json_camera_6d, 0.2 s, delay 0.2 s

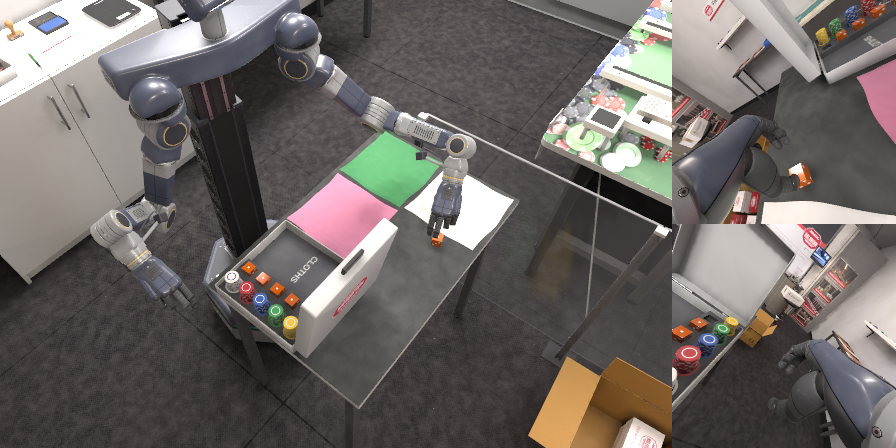R -372 187 1248, 22 71 67, 73 34 -59, 45, tips 15 16 125, 24 77 126, 7 77 126, -10 40 66, -21 39 59. L 287 5 1492, -3 70 72, 32 -67 67, 47, tips 15 -16 125, 24 -78 126, 6 -78 125, -10 -40 66, -22 -39 60. Base. Camera 1284, -2 -60 -80
{"right": {"position": [-0.372, 0.187, 1.248], "rotation": [0.650, -0.617, 0.444, 0.728, 0.340, -0.595], "gripper": 0.045, "thumb": [0.015, 0.016, 0.125], "index": [0.024, 0.077, 0.126], "middle": [0.007, 0.077, 0.126], "ring": [-0.010, 0.040, 0.066], "little": [-0.021, 0.039, 0.059]}, "left": {"position": [0.287, 0.005, 1.492], "rotation": [-0.948, -0.248, 0.199, 0.316, -0.672, 0.669], "gripper": 0.047, "thumb": [0.015, -0.016, 0.125], "index": [0.024, -0.078, 0.126], "middle": [0.006, -0.078, 0.125], "ring": [-0.010, -0.040, 0.066], "little": [-0.022, -0.039, 0.060]}, "base": [0.000, 0.000, 0.000]}

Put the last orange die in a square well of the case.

{"right": {"position": [-0.372, 0.187, 1.248], "rotation": [0.650, -0.617, 0.443, 0.728, 0.340, -0.595], "gripper": 0.046, "thumb": [0.015, 0.016, 0.125], "index": [0.024, 0.077, 0.126], "middle": [0.007, 0.077, 0.125], "ring": [-0.010, 0.040, 0.066], "little": [-0.021, 0.039, 0.059]}, "left": {"position": [0.307, 0.018, 1.511], "rotation": [-0.936, -0.270, 0.225, 0.350, -0.663, 0.662], "gripper": 0.047, "thumb": [0.015, -0.016, 0.125], "index": [0.024, -0.078, 0.126], "middle": [0.006, -0.078, 0.125], "ring": [-0.010, -0.040, 0.066], "little": [-0.021, -0.040, 0.059]}, "base": [0.000, 0.000, 0.000]}
